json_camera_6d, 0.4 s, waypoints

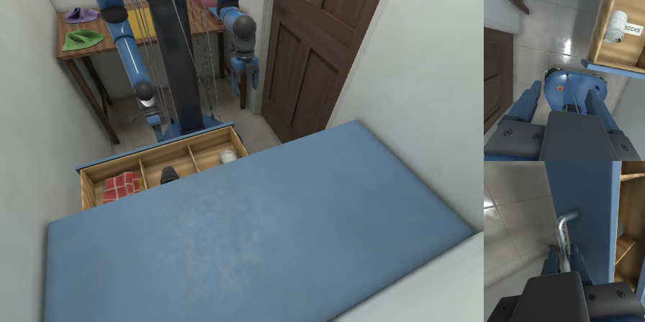R -340 -72 1016, 24 93 26, 33 17 -93, 20. L 13 -296 958, 2 68 73, -91 31 -27, 76. Base. Camera 1444, 2 -61 -79
{"right": {"position": [-0.340, -0.072, 1.016], "rotation": [0.912, -0.311, 0.266, 0.330, 0.172, -0.928], "gripper": 0.020}, "left": {"position": [0.013, -0.296, 0.958], "rotation": [0.412, 0.663, -0.625, -0.911, 0.312, -0.269], "gripper": 0.076}, "base": [0.000, 0.000, 0.000]}

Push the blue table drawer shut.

{"right": {"position": [-0.340, -0.072, 1.016], "rotation": [0.912, -0.312, 0.267, 0.330, 0.172, -0.928], "gripper": 0.012}, "left": {"position": [0.013, -0.296, 0.958], "rotation": [0.412, 0.663, -0.625, -0.911, 0.312, -0.269], "gripper": 0.076}, "base": [0.000, 0.000, 0.000]}
